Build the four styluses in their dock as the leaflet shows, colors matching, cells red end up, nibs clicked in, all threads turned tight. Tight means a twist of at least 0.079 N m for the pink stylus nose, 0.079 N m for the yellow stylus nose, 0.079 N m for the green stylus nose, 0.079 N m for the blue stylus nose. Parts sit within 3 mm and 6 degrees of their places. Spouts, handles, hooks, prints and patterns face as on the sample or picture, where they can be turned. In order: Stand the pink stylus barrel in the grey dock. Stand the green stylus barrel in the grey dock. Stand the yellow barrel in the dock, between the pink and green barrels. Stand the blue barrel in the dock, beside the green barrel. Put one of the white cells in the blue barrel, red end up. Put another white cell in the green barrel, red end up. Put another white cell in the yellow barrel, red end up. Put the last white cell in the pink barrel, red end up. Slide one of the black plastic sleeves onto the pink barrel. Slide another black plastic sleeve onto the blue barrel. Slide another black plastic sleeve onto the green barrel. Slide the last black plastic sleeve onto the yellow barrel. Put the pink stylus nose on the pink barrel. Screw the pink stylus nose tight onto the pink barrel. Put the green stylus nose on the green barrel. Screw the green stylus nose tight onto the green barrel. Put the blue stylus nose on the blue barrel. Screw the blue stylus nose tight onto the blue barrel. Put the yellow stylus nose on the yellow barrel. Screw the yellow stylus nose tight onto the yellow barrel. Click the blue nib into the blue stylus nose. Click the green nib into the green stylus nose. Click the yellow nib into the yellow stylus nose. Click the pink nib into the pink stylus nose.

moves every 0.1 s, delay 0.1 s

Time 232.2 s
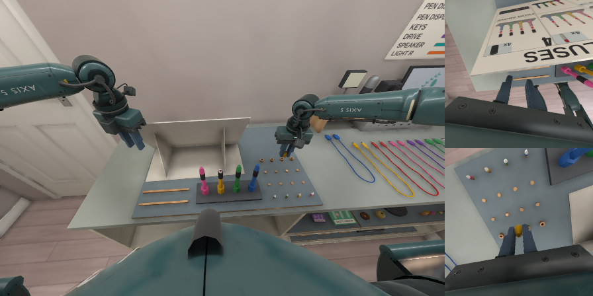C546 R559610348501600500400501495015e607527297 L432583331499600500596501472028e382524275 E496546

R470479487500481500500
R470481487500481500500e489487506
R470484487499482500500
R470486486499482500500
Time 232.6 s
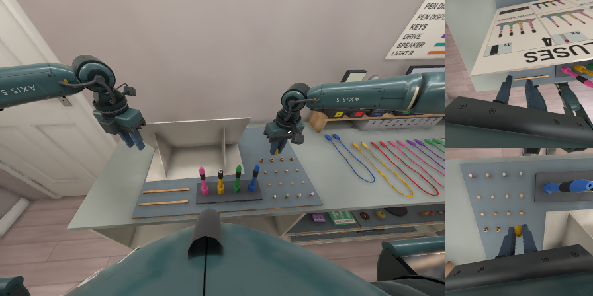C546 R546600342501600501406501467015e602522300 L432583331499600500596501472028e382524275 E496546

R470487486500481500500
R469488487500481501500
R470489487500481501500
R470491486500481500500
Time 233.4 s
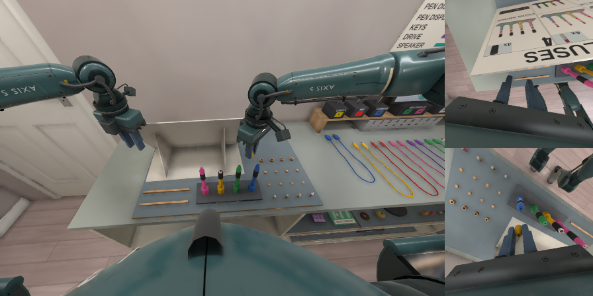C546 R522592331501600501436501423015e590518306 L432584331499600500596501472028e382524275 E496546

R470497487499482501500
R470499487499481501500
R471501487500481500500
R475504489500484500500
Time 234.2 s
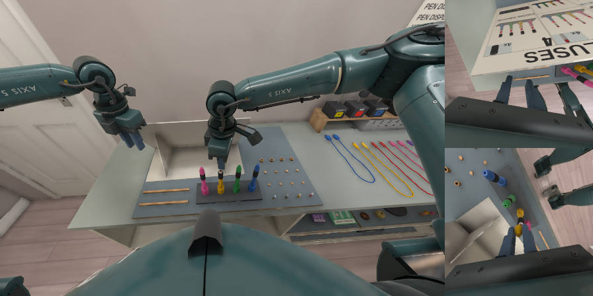C546 R499593321500600500479500402015e571518312 L432584331499600500596501472028e382524275 E496546

hold
hold
hold
R500504500
R500508500
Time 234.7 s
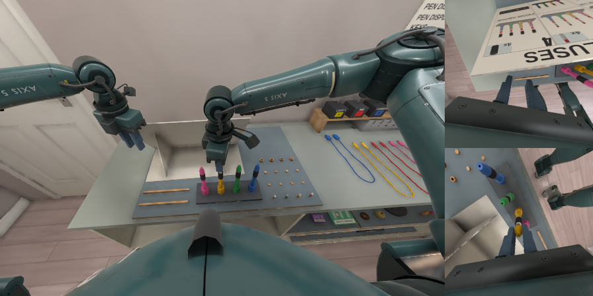C546 R498595321500600500481500402015e570519313 L432584331499600500596501472028e382524275 E496546

R500508500
R500505500
R500504500
R500504500
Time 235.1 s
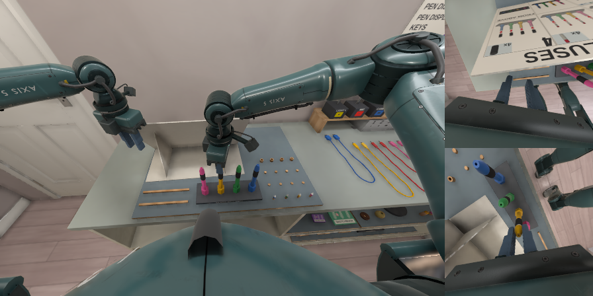C546 R498598321500600500481500402015e570521313 L432584331499600500596501472028e382524275 E496546

R500504500
R500503500
R500502500
hold
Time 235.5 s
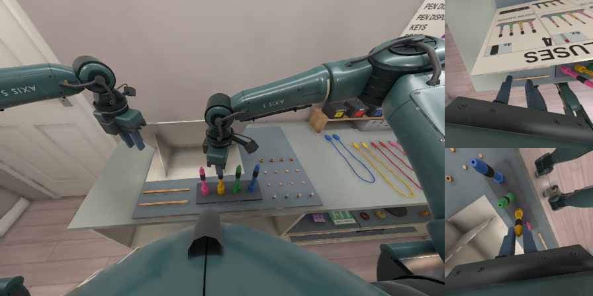C546 R498599321500600501481500402015e570522314 L432584331499600500596501472028e382524276 E496546

hold
R500502500500521500508
R500502500500542500500e498494499
R501502500500550500500
R501501500500550500500
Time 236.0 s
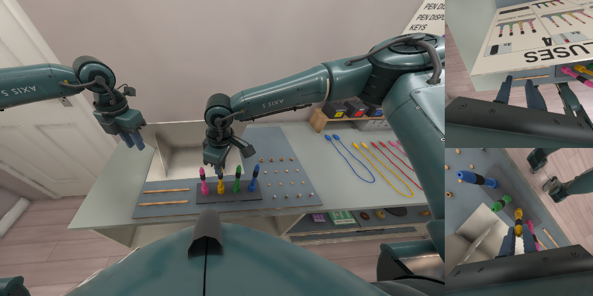C546 R498599321500600501446501416016e569520313 L432584331499600500596501472028e382524275 E496546

R501501500500552500500
R500502500500552500500
R500501499500550500500e496491498
R500501500499550500500
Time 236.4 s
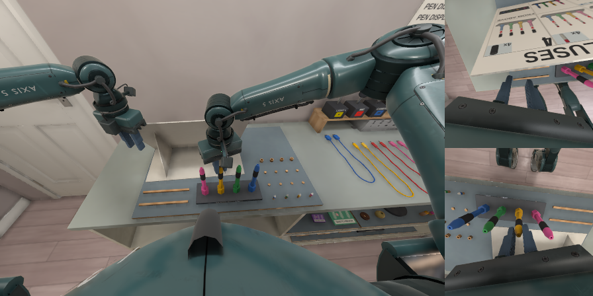C546 R498599321500600501405500468016e568518313 L432584331499600500596501472028e382524275 E496546

R500501500499551500500
R500501500500551500500
R500501500500550500500
R500501500500550500500
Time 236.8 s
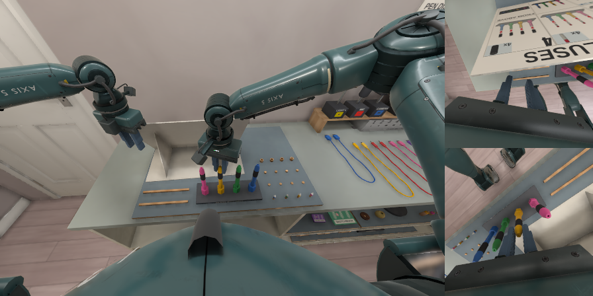C546 R498599321500600501409500542016e567515312 L432583331499600500596501472028e382524275 E496546

R500501500500551500500
R500501500500548500510
R500501500500534500507e496493498
R500500500
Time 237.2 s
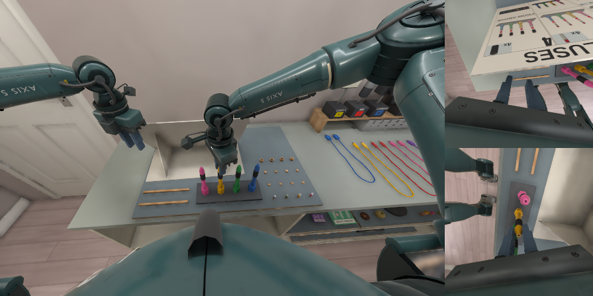C546 R498599321500600500467500594025e565511311 L432583331499600500596501472028e382524275 E496546

R500499500500484500500
R500500500500458500500
R501500500500447500500
R500500500500445500500e505507502
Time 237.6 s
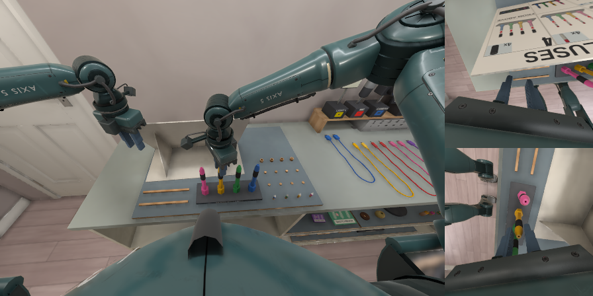C546 R498599321500600501446500584023e565512311 L432584331499600500596501472028e382524275 E496546

R500500500500443500500
R500500500500443500500
R500500500500445500500
R500500500500445500500
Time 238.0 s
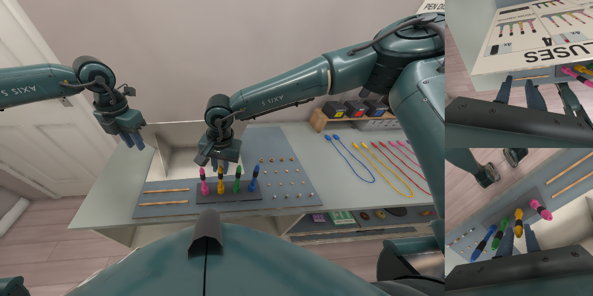C546 R498599321500600501401500516023e568516312 L432584331499600500596501472028e382524275 E496546

R500500500500444500500e502505501
R500500500500443500500
R500500500500444500500
R500500500500444500500
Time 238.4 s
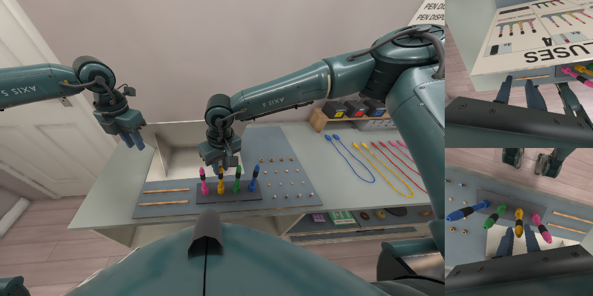C546 R498599321500600501428501430023e569520313 L432584331499600500596501472028e382524275 E496546

R500500500500444500500
R500500500500445500500e500505501
R500500500500444500500
R499499500500444500500
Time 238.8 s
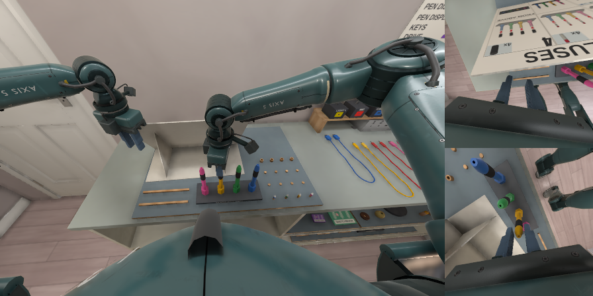C546 R498600321500600501492501400023e570522314 L432584331499600500596501472028e382524275 E496546

R500500500500444500500e502502500
R500501500500444500500
R500500500500444500500
R500500500500444500500
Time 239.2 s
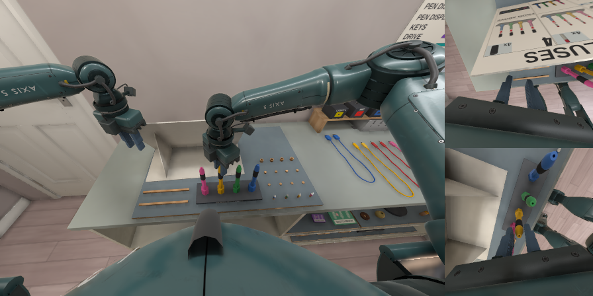C546 R498599321500600501569501428023e570524314 L432584331499600500596501472028e382524275 E496546

R500500500500444500500
R500500500500446500497e501501500
R500500500500457500500
R500499500500475500500
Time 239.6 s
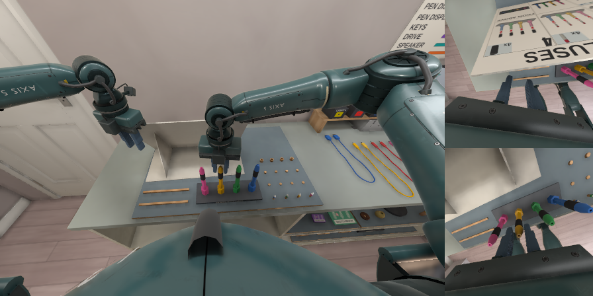C546 R498599321500600500600500501022e571526314 L432583331499600500596501472028e382524275 E496546

R500500500500508500497
R500500500500539500500
R500500500500554500497
R500500500500556500500
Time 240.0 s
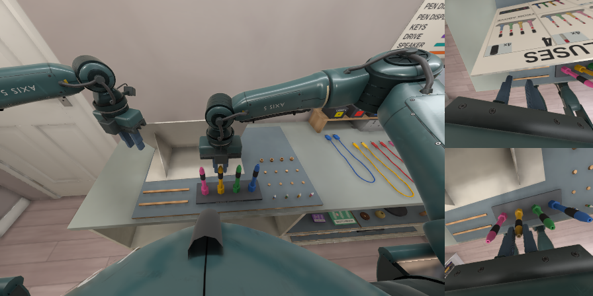C546 R498599321500600501599500485016e571525314 L432583331499600500596501472028e382524275 E496546

R500501500500555500500e499493499
R500501500500556500500
R500500500500556500500
R500500500500556500500
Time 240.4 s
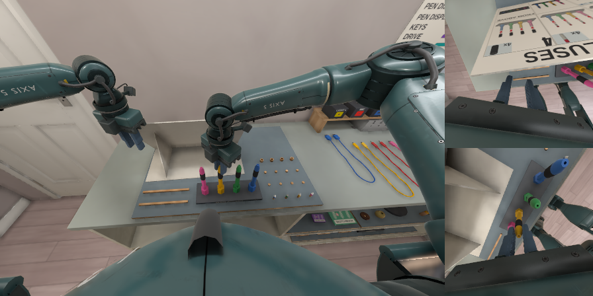C546 R498599321500600501564501423016e570523314 L432583331499600500596501472028e382524275 E496546

R500500500500555500500
R500501500500556500500
R500501500500556500500e498493499
R500501500500556500500
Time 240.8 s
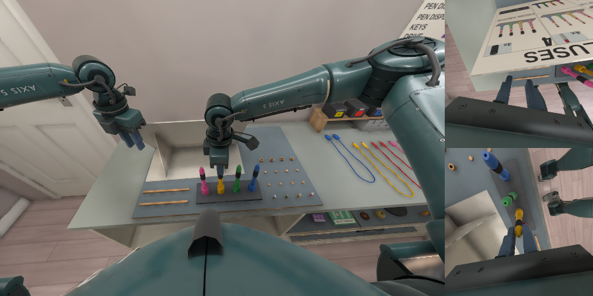C546 R498599321500600501486501401016e570522314 L432583331499600500596501472028e382524275 E496546

R500501500500556500500
R500501500500556501500
R500501500500556501500e498491498
R500501500500556500500
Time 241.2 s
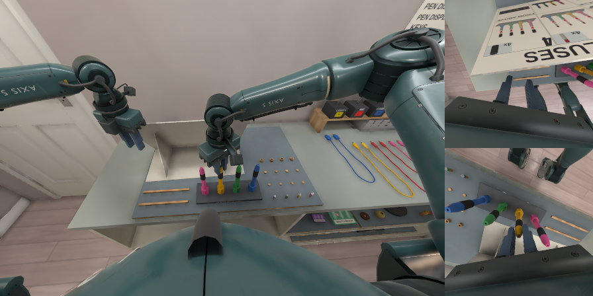C546 R498599321500600501412500453016e569518313 L432583331499600500596501472028e382524275 E496546

R500501500500556500500
R500501500500556500500
R500501500500556500500
R500501500500556500500
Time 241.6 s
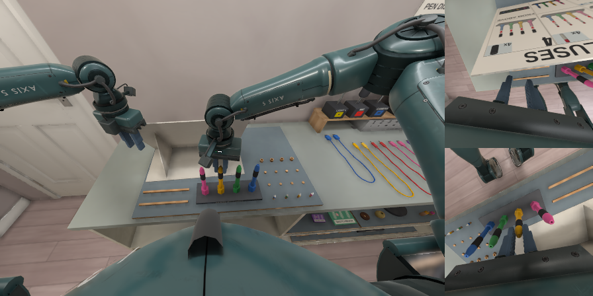C546 R498599321500600501406500534016e567515312 L432584331499600500596501472028e382524275 E496546

R500501500500555500500
R500501500500554500507e495489497
R500501501500543500500
R500500500500529501500
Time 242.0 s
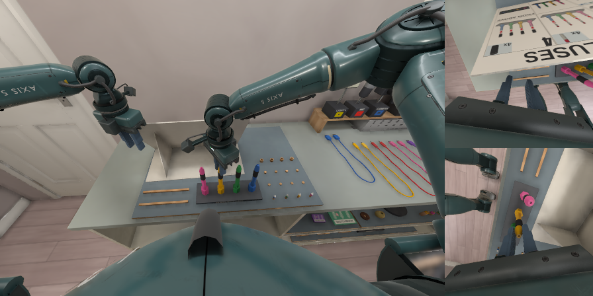C546 R498599321500600501452499588019e565512311 L432584331499600500596501472028e382524275 E496546

R500499500500515501500
R500499500500505500500
hold
hold
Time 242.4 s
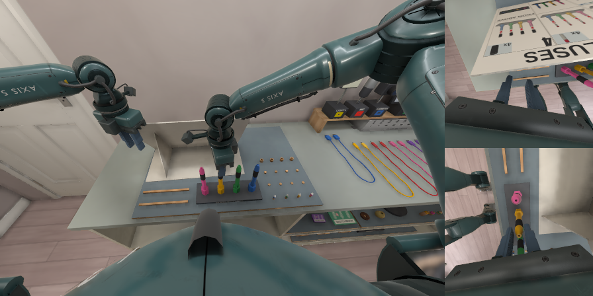C546 R498599321500600501477499597023e565511311 L432584331499600500596501472028e382524275 E496546

hold
hold
R500500500500476500500
R500500500500453500500
R500501500500445500500
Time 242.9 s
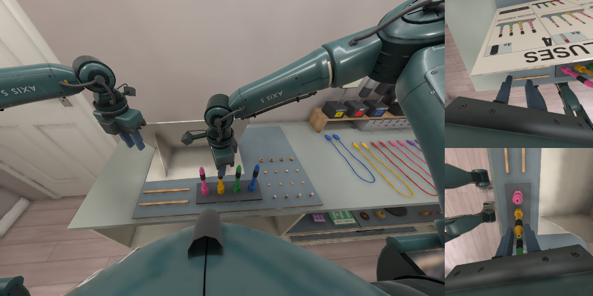C546 R498599321500600501464499593023e565511311 L432584331499600500596501472028e382524275 E496546

R500501500500444500500
R500500500500444500500e503507502
R500500500500445500500
R500500500500444500500
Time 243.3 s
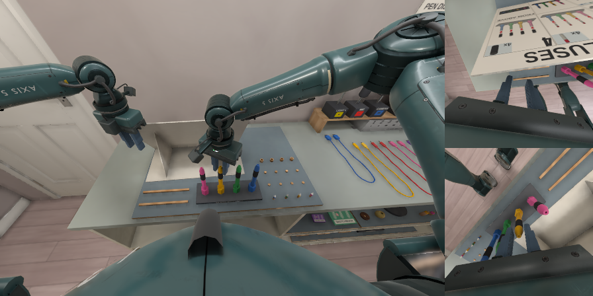C546 R498600321500600500404500527023e568516312 L432584331499600500596501472028e382524275 E496546

R500500500500444500500
R500500500500443500500
R500500500500444500500e501505501
R500500500500445500500
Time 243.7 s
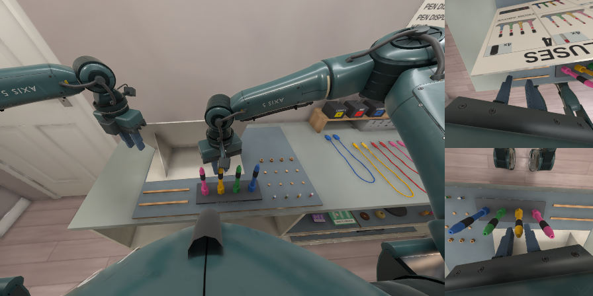C546 R498600321500600500415500447023e569520313 L432584331499600500596501472028e382524275 E496546

R500500500501444500500
R500500500500444500500
R500500500500445500500e503503500
R500500500500445500500
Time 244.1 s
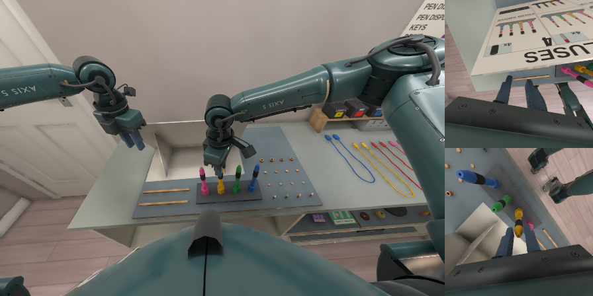C546 R498600321500600501473501404023e570522314 L432584331499600500596501472028e382524275 E496546

R500499500500444500500
R500500500500443500500
R500501500500444500500e500504501
R500500500500445500500
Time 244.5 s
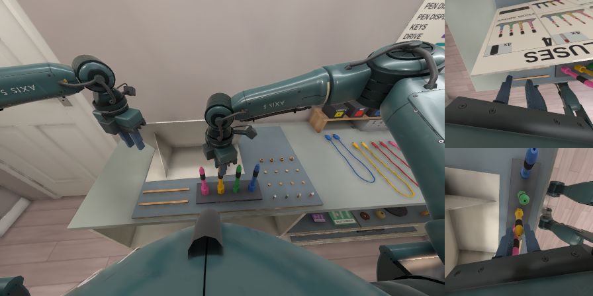C546 R498599321500600501561500421023e570524314 L432583331499600500596501472028e382524275 E496546

R500499500500444500500
R500500500500444500500
R500501500500447500497e501501500
R500500500500458500500
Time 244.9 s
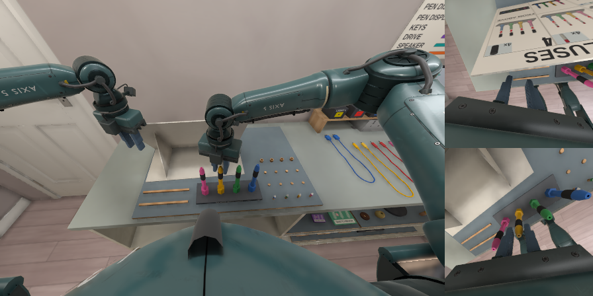C546 R498600321500600500600500492023e571526314 L432584331499600500596501472028e382524275 E496546

R500499500500475500497
R500500500500508500500
R500500500500539500497
R500500500500553500500
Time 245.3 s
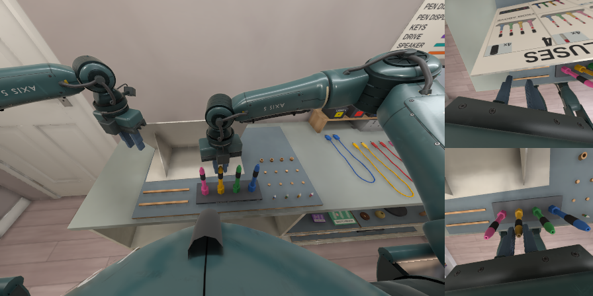C546 R498599321500600500599500513017e571526314 L432584331499600500596501472028e382524275 E496546

R500500500500556500500
R500500500500556500500
R500500500500556500500e498492499
R500500500500556500500
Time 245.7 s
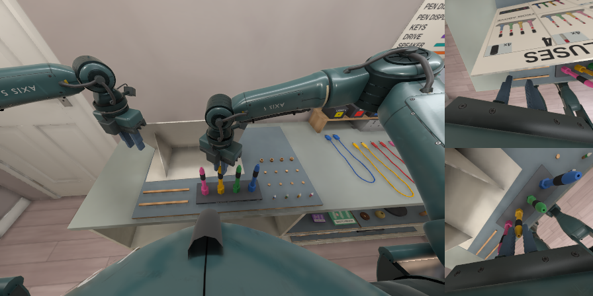C546 R498599321500600501578501438016e571525314 L432584331499600500596501472028e382524275 E496546

R500500500500556500500
R500500500500556500500
R500500500500556500500
R500500500500556500500
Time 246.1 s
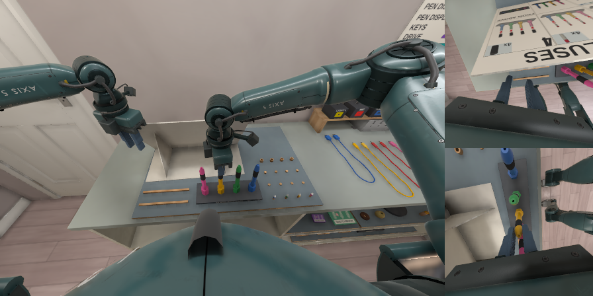C546 R498600321500600501506501400016e570523314 L432584331499600500596501472028e382524275 E496546

R500500500500555500500e496493499
R500500500500556500500
R500500500500556500500
R500500500500556501500
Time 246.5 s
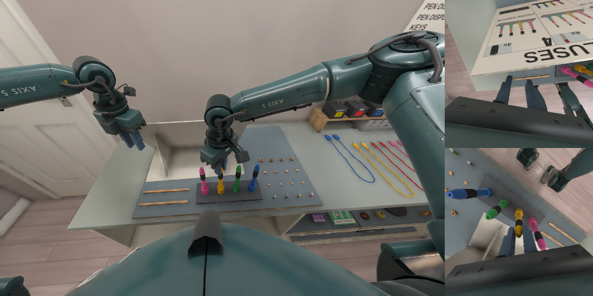C546 R498600321500600501423501436016e569520313 L432584331499600500596501472028e382524275 E496546

R500500500500556501500e497491498
R500500500500556500500
R500500500500556500500
R500501500500556500500
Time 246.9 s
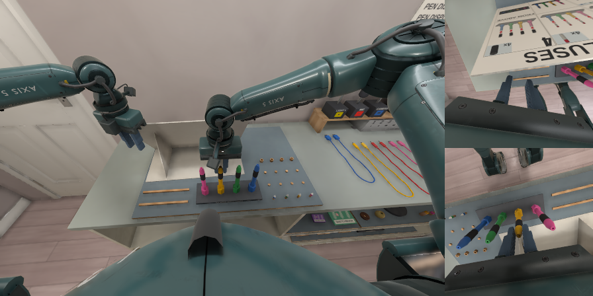C546 R498600321500600501401500514016e568516312 L432584331499600500596501472028e382524275 E496546

R500501500500556500500
R500501500500556500500
R500501500500554500507e495490497
R500501500500543500500
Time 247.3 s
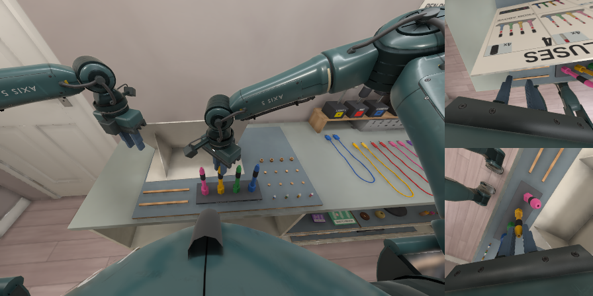C546 R498600321500600501435499576016e566514312 L432584331499600500596501472028e382524275 E496546

R500500500500525500500
R500500500500492500500
R500500500500461500500
R500500500499447500500
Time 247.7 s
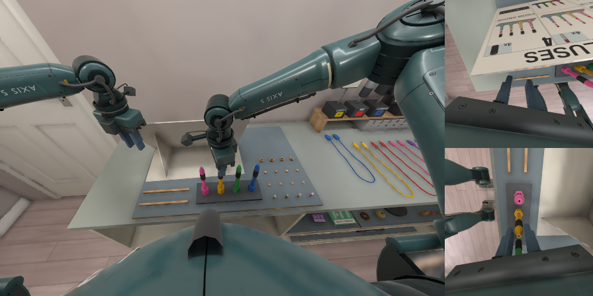C546 R498600321500600501463499593023e565512311 L432583331499600500596501472028e382524275 E496546

R500500500500444500500
R500500500500444500500e504507502
R500500500500444500500
R500500501500444500500
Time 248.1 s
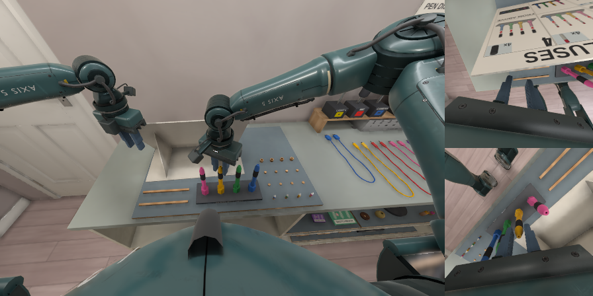C546 R498600321500600500404500527023e568517313 L432584331499600500596501472028e382524275 E496546

R500500500500443500500
R500500500500444500500e502505501
R500500500500444500500
R500500500500445500500
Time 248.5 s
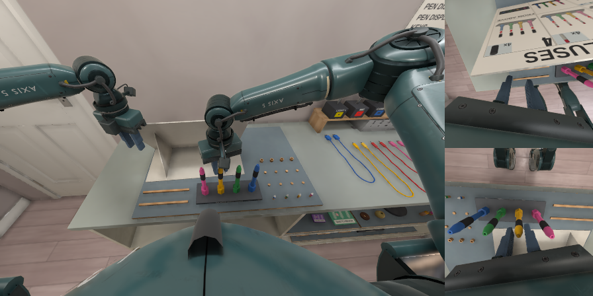C546 R498600321500600500415500447023e569520313 L432584331499600500596501472028e382524275 E496546

R500500500500444500500
R500500500500444500500e502505501
R500500500500443500500
R500500500500444500500
